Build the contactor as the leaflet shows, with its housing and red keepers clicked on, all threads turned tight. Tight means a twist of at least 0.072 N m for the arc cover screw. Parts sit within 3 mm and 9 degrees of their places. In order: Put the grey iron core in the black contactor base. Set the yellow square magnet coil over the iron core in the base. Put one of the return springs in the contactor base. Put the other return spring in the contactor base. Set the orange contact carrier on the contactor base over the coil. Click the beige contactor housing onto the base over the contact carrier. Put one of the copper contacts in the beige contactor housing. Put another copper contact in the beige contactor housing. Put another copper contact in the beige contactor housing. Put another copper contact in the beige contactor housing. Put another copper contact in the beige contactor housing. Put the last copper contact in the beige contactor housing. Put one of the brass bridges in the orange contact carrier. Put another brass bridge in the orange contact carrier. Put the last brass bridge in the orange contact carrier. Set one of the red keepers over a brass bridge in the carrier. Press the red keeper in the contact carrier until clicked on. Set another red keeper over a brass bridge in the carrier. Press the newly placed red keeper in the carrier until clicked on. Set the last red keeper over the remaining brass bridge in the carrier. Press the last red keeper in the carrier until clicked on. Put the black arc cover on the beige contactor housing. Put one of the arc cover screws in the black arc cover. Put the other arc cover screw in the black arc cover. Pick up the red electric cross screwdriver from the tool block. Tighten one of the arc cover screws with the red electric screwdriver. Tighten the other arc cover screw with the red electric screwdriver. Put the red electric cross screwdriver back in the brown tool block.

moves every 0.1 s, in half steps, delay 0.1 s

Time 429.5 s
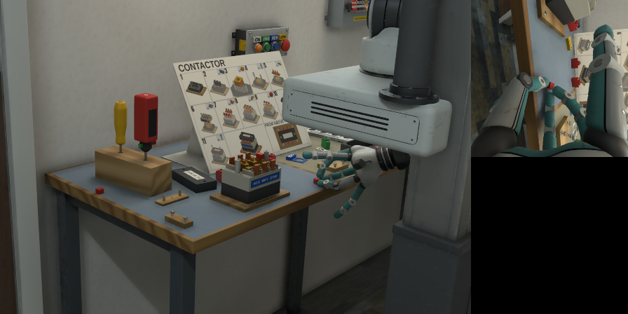C518 R561634628415545526514473595016t500484645i599469641m509511644r489515645l406470643e618505620

Rt500496501r495504501
hold
R500498498
Rt500496501i507498495m503504502r495504502l488496492
R500496498t500498501i514495488r500499502l481494486
R506488495
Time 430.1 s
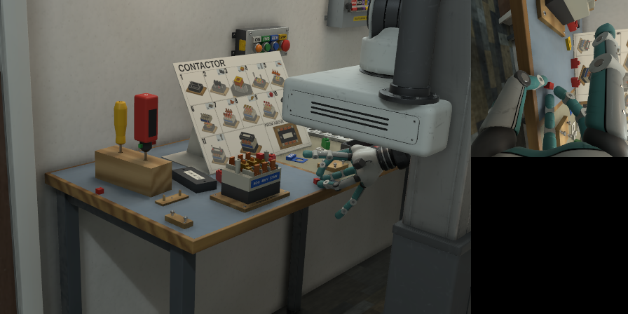C518 R561634628415545526514473595023t500481646i602467638m510513645r487518645l400468639e618505620

R516478494r500499501l491497493
R517472492499498494500t500506497i502499498m497497498r502497497l498499499
R514470495497496486500t500501500i502499499m500501501r501498500l499500499
R506474497494494478500
R498480500493492473500m501502501r500500501
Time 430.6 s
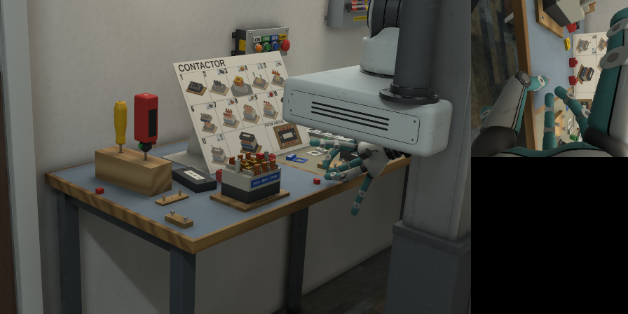C518 R564628627418551524511473596021t500482646i613463629m511515646r488516646l388464630e619496617

R492484503491490469500l498499498
R490484503491490467500l498499498
R490484503491490467500
R492486503489490469500l496499496
R492486503489488469500l496499496
